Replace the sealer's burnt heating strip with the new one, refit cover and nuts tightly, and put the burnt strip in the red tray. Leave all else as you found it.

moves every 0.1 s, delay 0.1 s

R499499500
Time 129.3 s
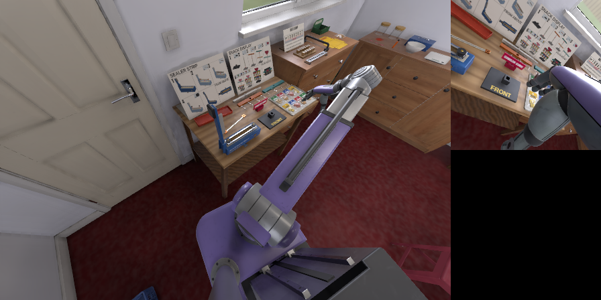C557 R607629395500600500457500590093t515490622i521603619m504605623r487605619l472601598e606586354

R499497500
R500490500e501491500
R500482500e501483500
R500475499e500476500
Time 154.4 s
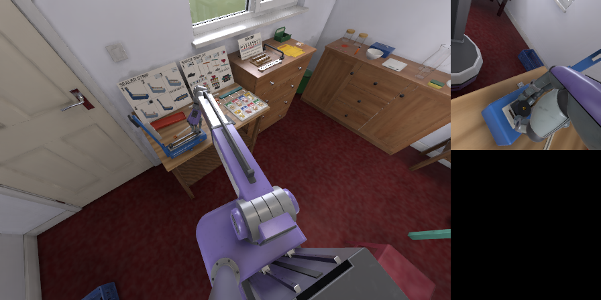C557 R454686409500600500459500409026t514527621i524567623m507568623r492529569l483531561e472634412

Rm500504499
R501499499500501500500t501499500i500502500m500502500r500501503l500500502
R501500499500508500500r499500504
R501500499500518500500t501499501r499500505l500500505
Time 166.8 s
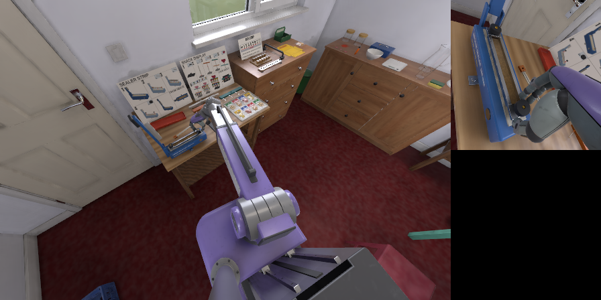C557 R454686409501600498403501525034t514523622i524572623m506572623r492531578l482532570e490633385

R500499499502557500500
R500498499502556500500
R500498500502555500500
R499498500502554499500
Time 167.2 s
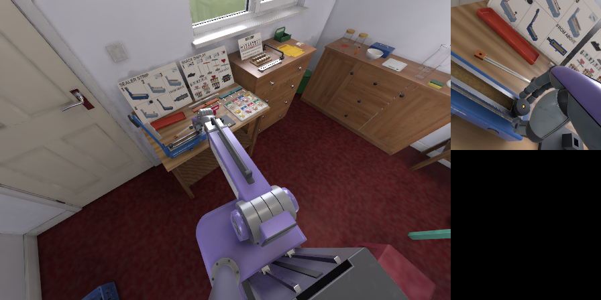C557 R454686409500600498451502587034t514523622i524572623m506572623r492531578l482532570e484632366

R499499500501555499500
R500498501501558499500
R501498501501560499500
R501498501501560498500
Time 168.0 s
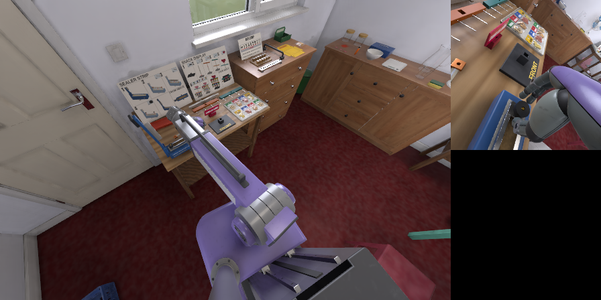C557 R454686409499600501590501544033t515524622i524572623m506572623r492531578l482532570e449633371

R501498500499549499500t500505500m500496500
R501498501499534499500t500500499i500496500m500496500
R501498501499513499500t501503499i499500500m499500500r500500499
R501499500499494499500t501510497i499497499m500497499r500499497l501500499
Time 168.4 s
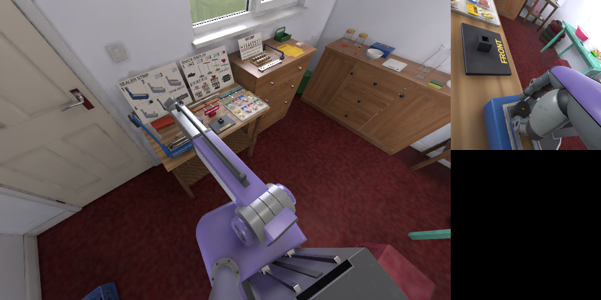C557 R454686409500600501599500486026t515526622i524567623m506567623r492531578l482532570e441633388

R501499499499472500500t502520494i499492498m500492497r500499496l501499496
R501499499500454500500t503527489i499488497m500488495r500499496l502499496
R502498499500444500500r500499496l502499496
R503498499500440500500r500499496l502500496
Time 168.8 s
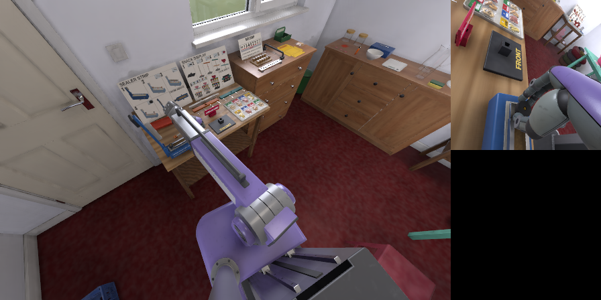C557 R454686409500600500595500530019t517531621i523564622m506565622r492530575l483531567e443633380

R503498499501440500500t500524490m499490496r500499496l501499496
R503498499501440501500r500499496l501499496
R503499499501440501500t499522491i499492498m500491497r500499496l501499496
R503499499501440501500t499520492i499493498m500492497r500499496
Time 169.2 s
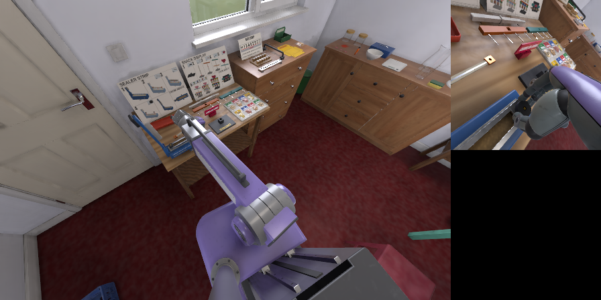C557 R454686409500600499542501591018t518531621i523564622m506564621r492529571l484530562e458633364

R503498499501441501500t498519493i499494499m500493498r500499496
R503498500501443501500t498517494i499494499m500493498r500499496l500501499
R503499501501446501500t498516495r500500496l500501499
R503499501501446501500t498514495i499494499m500493498l500501499
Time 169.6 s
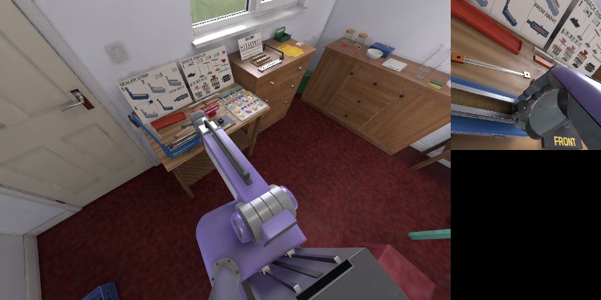C557 R454686408501600499463502593019t517531621i523565622m506566622r492528567l484530558e477632362

R503499501501445501500t497511496i499496499m500495498r500500497l500501499
R503499502500443502500t497509497m500496499r500500497
R502499502499441501500t497508497i500497499m500496498
R502499502499439501500m500495498
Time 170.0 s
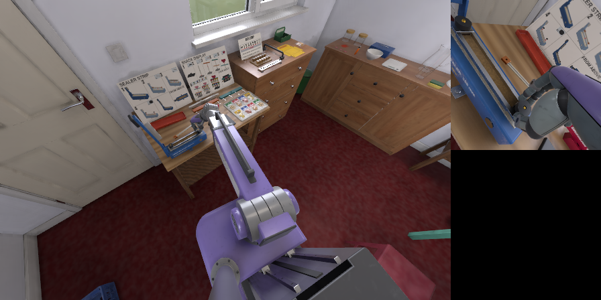C557 R454686408501600500408501540020t517531621i523565623m506567623r492528565l483531557e488632375

R502499501499440501500t497510496i500496499m500494498
R501499501499439501500t498513496i499494499m500493498
R501498501499440501500t499517494i499492499m499491497
R501498501499440500500i499493498
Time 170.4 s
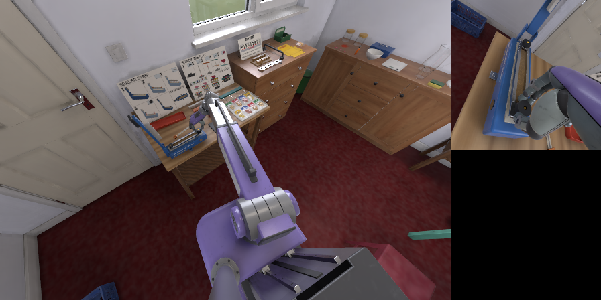C557 R454686408501600501409501458019t515531621i524565622m507567622r492528564l483531556e487633396

R500497501499446500500t500517494i499492498m499489496
R500496501499460500500t501514495i499494498m500490497
R500496500499476500500i499495499m500491497
R500498500499489500500t501513496
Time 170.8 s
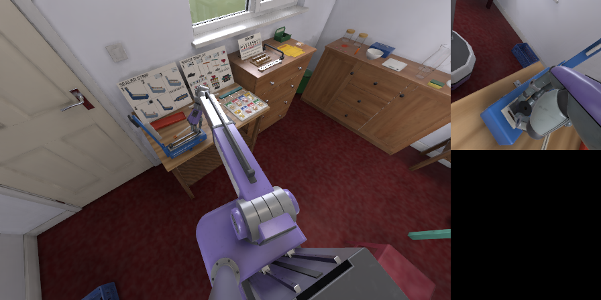C557 R454685409500600501453501411019t515532621i524564622m506566623r492528564l483531556e474633411

hold
Rt501511496i499496499m500492497
Rt500507498i499498500m500494498
Rm500495498
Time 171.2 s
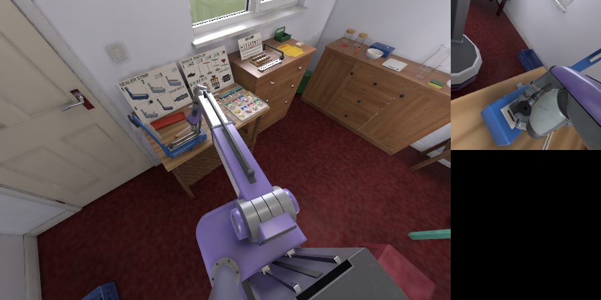C557 R454685409500600500459500409019t515531621i524564622m506566623r492528564l483531556e472633412

R501497499t500507498r499501498
R501495499t500507498r499501499l501500501
R501493500t500506499i500498500m500496499l501500502
R500491500t500505499r500501500l501500503
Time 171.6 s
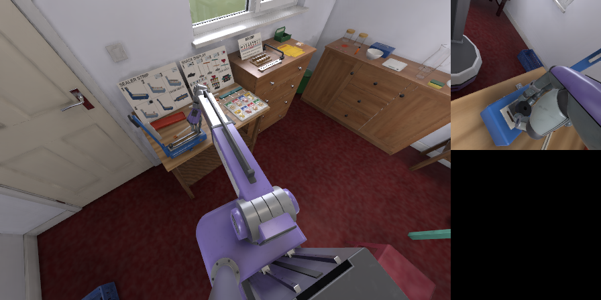C557 R454684409500600500459500409020t515530622i523565623m507567622r492529565l483531557e472631412

R500491499i500499499m500497499r500501501l500500504
R501491499t500503499m500497499r500500502l500500504
Ri500500499r500500502l500500504
R501496500t501504499r500500502l501500504
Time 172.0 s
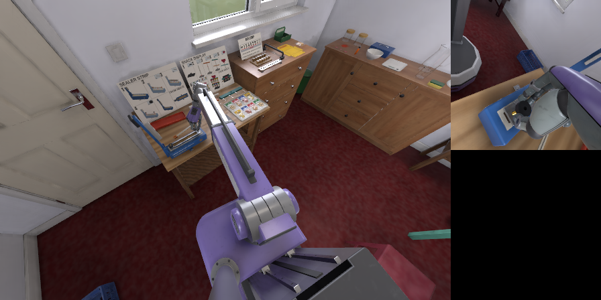C557 R454681409500600500459500409021t515530622i523565622m507567623r492529567l483531559e472629412

Rt501506498i500498500m499495499
Rt501510497i499496500m499494498r500500498l501500500
Rm499493498r500499496l501500498
R500499500500501500500l501500497
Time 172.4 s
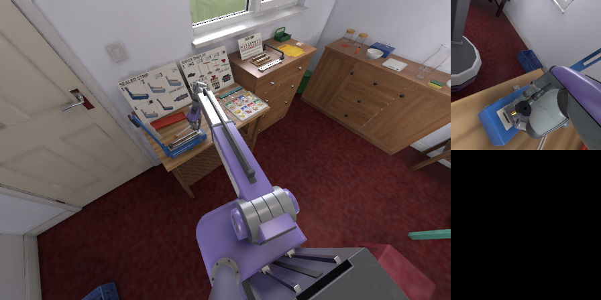C557 R454681409500600500459500409020t516531622i523565623m506567623r492530569l483531561e472629412

R497499502500506500500t501508498m500495498r500500496l501500497
R493499506500513500500t501506499i500498500m501496499l500500499
R489499510500520500500t500505499m501497499r499501498l500500501
R485499513500526500500t500504499i500499499r499500501l500500503
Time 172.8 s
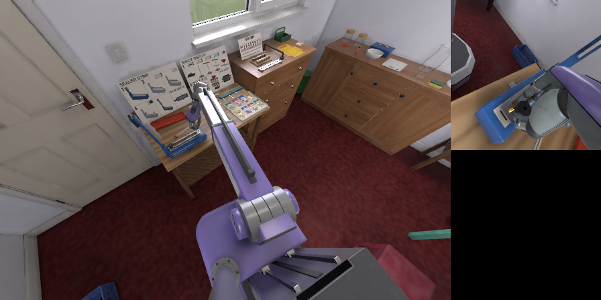C557 R452681411500600500448500415020t516530622i523565623m506566623r493529565l483531558e472629413

R481499516501533500500m500497499r499500502l501500504
R478499518501538500500t500503499i500500499r500500503l501500504
R475498521501542501500m500498499r500501503l501501504
R474498522501545501500t500505498i500498500m500496498
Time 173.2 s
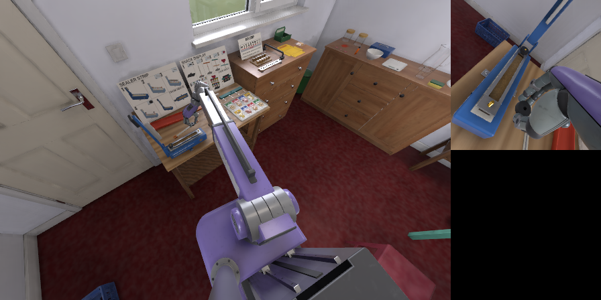C557 R444681418501600500415501448021t516530622i523565622m507567623r492529569l483530561e474629412

R473498522501546501500t501510497i499496500m499493498r500500498l501500501
R473498522501546501500t501513496i499494499m499492497r500499496l501500498
R473498522501546501500t501514496l501500497
R473498522502545501500t501511497m500494498r500499496l501500497
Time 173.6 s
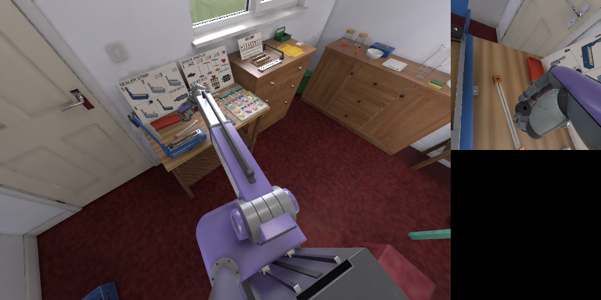C557 R432680427501600499400501509019t516531622i523564623m506566623r492529569l483531561e471628407

R474498521502544500500t501510497i500497499r500500496l500500497
R475502520502542500500t500508497m500495498
R478512517502537500500t500507498i500498500m500496499r499500497
R482523513502529501500m500495499l501500500
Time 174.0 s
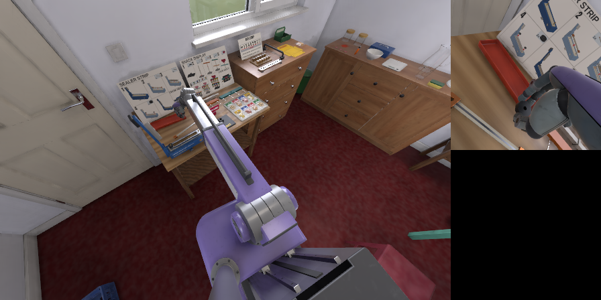C557 R422681436501600498423501564020t516531622i524564622m506566623r492529565l483531557e459628400

R490530508502517500500t500509497i499496499m500494498
R497533503501507500500t500508498i499497499m500495498
R500530500501502500500t500506498i499498499m500496498l501500501
R501525499t500503499i500499500r500501500l501500503
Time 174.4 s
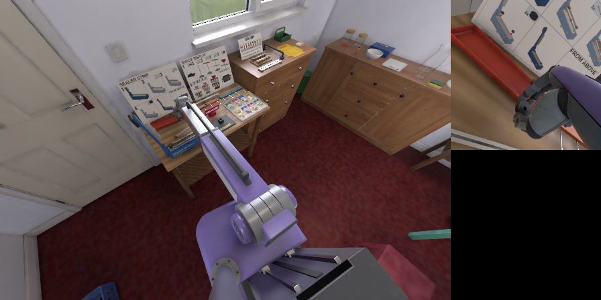C557 R418695439500600499438501579020t516531622i523565622m506566623r492529564l483531557e451641398

R501519499t500505499r500501502l501500504
R501514499t500508498i500497500m500495499
R501510499r500500499l501500501
R501508499r500500497
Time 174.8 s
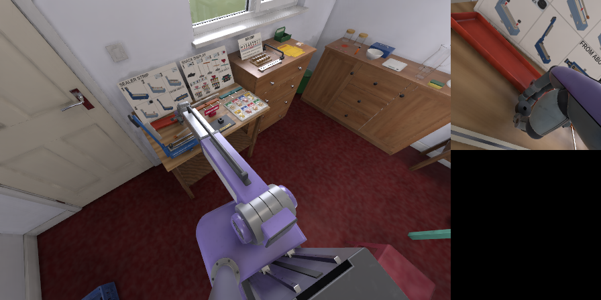C557 R418702439500600500438500579020t516531622i524565623m506566623r492530567l483531560e451646398

R501506500t500505499i499498500m500496499
R501504500t500503499i500499500m500498499r500500499
Rt500501500i500499500m500499500r500500501l500500501
Rt500500499i500501500m500501500
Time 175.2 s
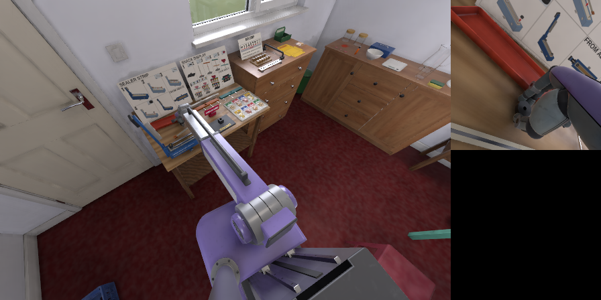C557 R418705439500600500438500579021t516530622i524565623m506567623r493529566l483530559e451649398

Rt500499500
Ri500502500m500501500
Rt500499500m500501500
Rt500496500i500504500m500504500
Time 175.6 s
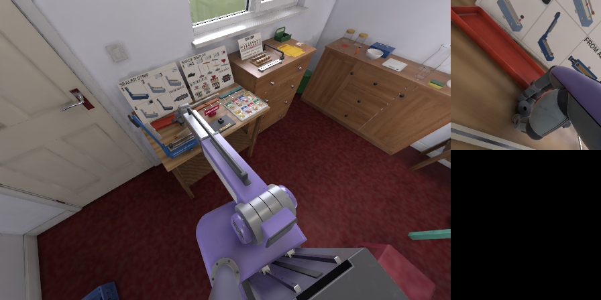C557 R418705439500600500438500579023t516529622i523566623m506568623r492529567l482530559e451649398

Rt500494500i500505500m500505500r499500503l500500504
Rr499501507l501500505
Ri500503500m500502500r499501507l500501508
Rr499502507
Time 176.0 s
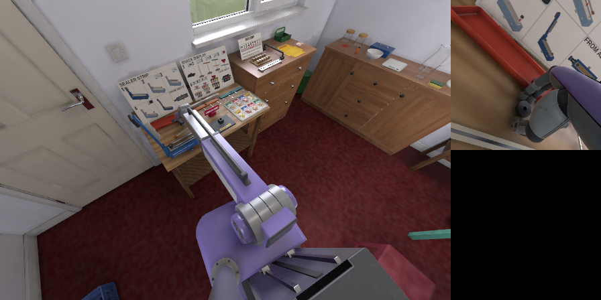C557 R418705439500600500438500579033t516523622i524571623m506573623r492530572l483530563e451649398

Rt499500500r500501503l500501505
Rr500501503
Rl500501502
Rl500501502
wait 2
R501495499
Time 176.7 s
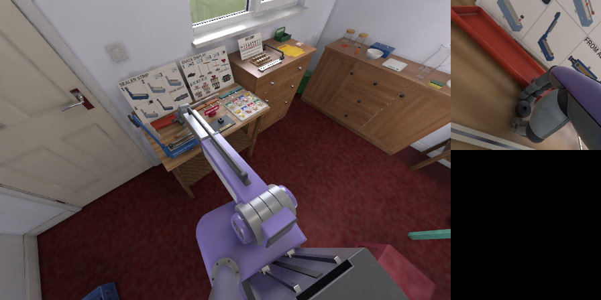C557 R418705439500600500438500579034t515523622i524572623m506573623r491532578l482532570e451649398

R501490499
R501485499m500499500
R501481500
R501475500
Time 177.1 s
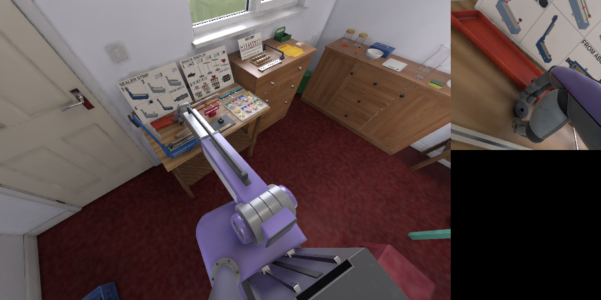C557 R418701439500600500438500579034t515523622i524572623m506573623r491532578l482532570e451646398

R501467498
R503459491500501501500
R505457481500502501500
R508466464499504502500
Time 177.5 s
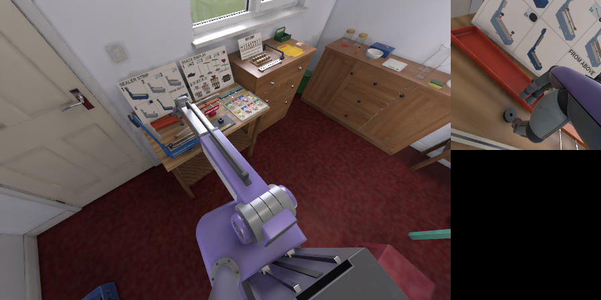C557 R418689438500600500439500579034t515523622i524572623m506572623r491532578l482532570e451636396

R510478450499506504500
R512488441499507504500
R512493439499507504500
R512495441499507504500
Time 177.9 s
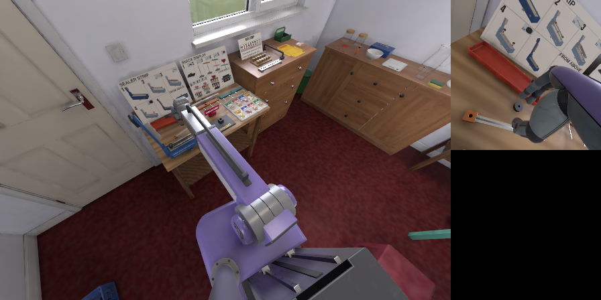C557 R421679420495600500445498583034t515523622i524572623m506572623r491532578l482532570e456628378

R511496443499506504500
R508497449499506503500
R504499454499505503500
R497502461499504502500
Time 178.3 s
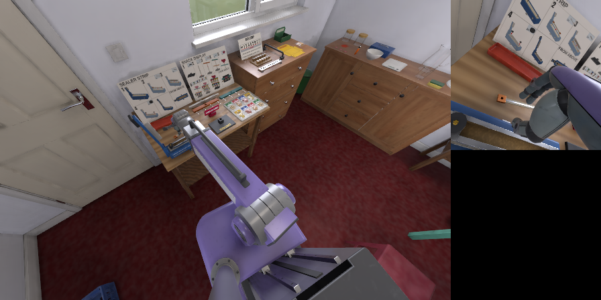C557 R425677397490600500453495588034t515523622i524572623m506572623r491532578l482532570e462627355

R491504467
R486506476499501501500
R485506483
R487505489
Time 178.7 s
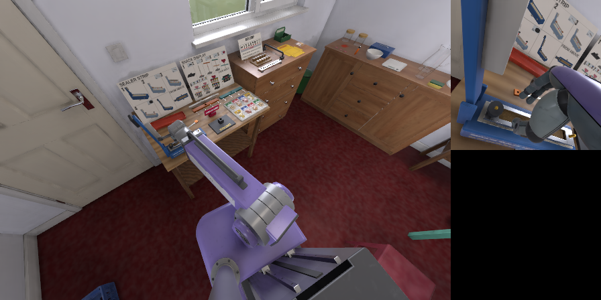C557 R422679383488599500457495590034t515523622i524572623m506572623r491532578l482532570e461628342

R490503492500500500500
R495502496
hold
R501499500
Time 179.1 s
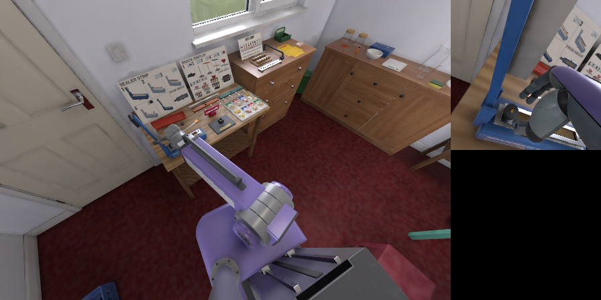C557 R417681380488599500457495590034t515523622i524572623m506572623r491532578l482532570e457630339

hold
hold
R500501499500510500500
R498503498500520500500
R497505498500528500500
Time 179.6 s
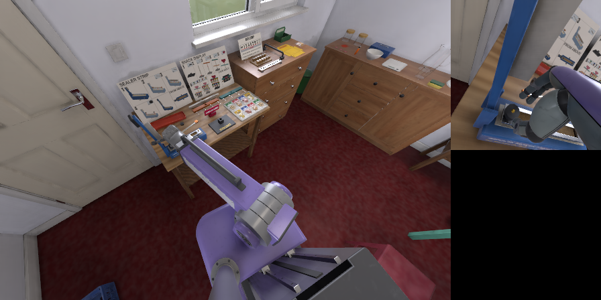C557 R417681380488599501465495593034t515523622i524572623m506572623r491532578l482532570e456630339

R496505498500530500500
R496507498501528500500
R497509498501523500500
R499509499500514500500
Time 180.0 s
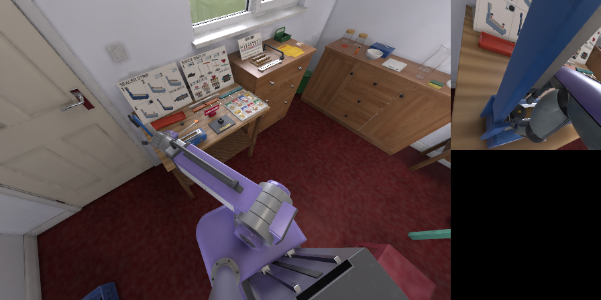C557 R415684379488599506503495600034t515523622i524572623m506572623r491532578l482532570e445632334

R501507500t500502500i500496500m500498500
Rt501505500i500493500m500494500
Rt501505500
Rt501505500m500495500
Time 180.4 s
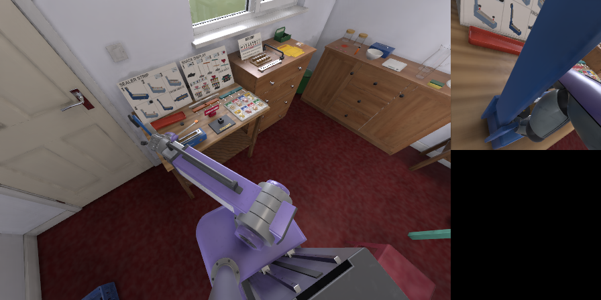C557 R415687379489599506511495599028t514525622i524568623m506568623r491532578l482532570e442635333

Rt501506498i500496499m500498499r500499499
Rt502513495i499493498m500495497r500499496l501500497
R501499500500499500500t501504500i500501500m500499500r500500499l500501501
R501499500500493500500t501504499i500499500m500498500
R501499501500484500500t502511497i500495499m500495499r500499498l501500500
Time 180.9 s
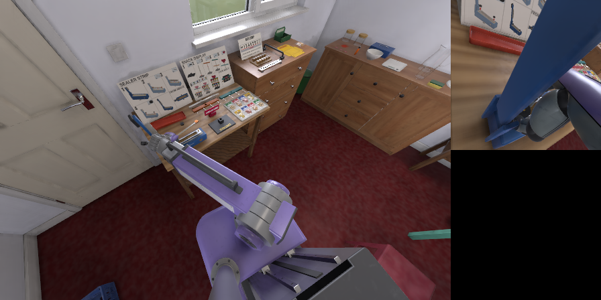C557 R415687379489599506510495599022t514528622i523564623m506565622r492531576l482532568e442635333

R501500501500471500500t502519494i499489498m499491497r500499496l501499496
R501500501500461500500t501518494i499491498m500493497l502499496
R501499501500456500500t501515496i499493499m500494498r500499496l502499496
R501499501500455501500t500512497i499495499m500496499r500499496l502500496
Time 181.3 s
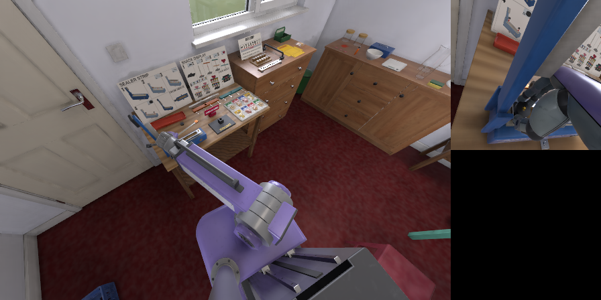C557 R415687379489599501474496596020t515528622i524563623m506564622r492531574l482531566e451634336

R501499502500456501500t500509497i499496499m500497499r500499496l501499496
R501499502500456501500t500507498i499497499m500498499r500499496l501499496
R500499502500456501500t499505498i499498499m500499499r500499496l500500497
R500499501499458502500t499504499i500499500m500499500l500501499
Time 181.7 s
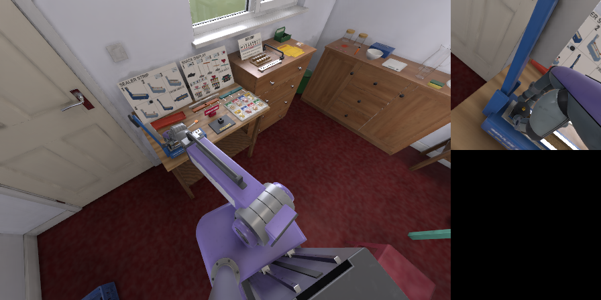C557 R415687379490599495423496563021t515528622i524563623m506564622r492529571l483530561e460634348

R500499501499466502500t499502500i500499500m500500501r500500501l500500501
R501499501499478501500t500501500i500499500l500500502
R501499500499495500500t499500500i499500500m500501500r500501502
R501499499499512500500t500499500i500501500m500502500
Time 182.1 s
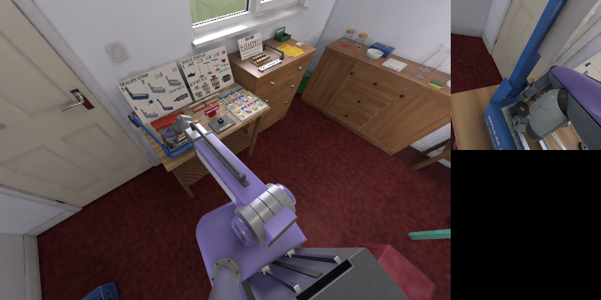C557 R415687379492599491403495522023t515527622i524565623m506564623r492529570l483530561e461635361

R501499499500529500500
R502500499500540500500t500497500i500503500m500504500
R502500498500546500500t500494500i500507500m500506500r500500502l500500502
R501499498501548500500i500507500r500501503
